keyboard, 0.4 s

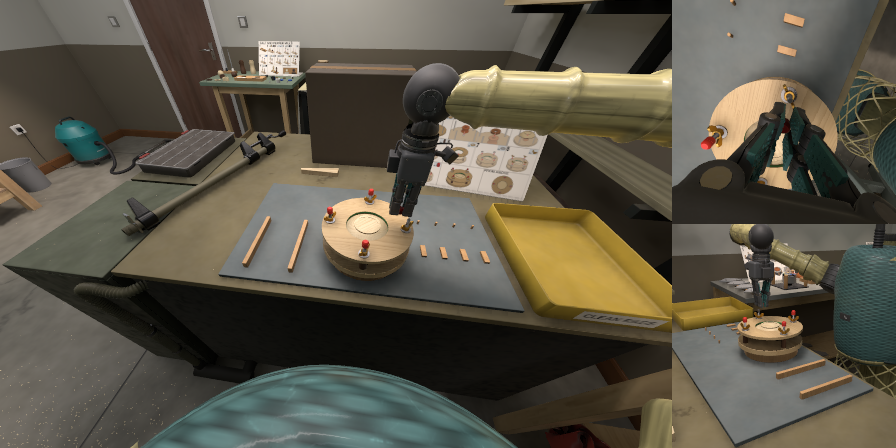R 153 330 408, 0 100 1, -18 1 -98, 9. Camera 517, 0 69 73, 100 0 0

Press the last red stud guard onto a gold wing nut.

> d24 f12 s6 x3
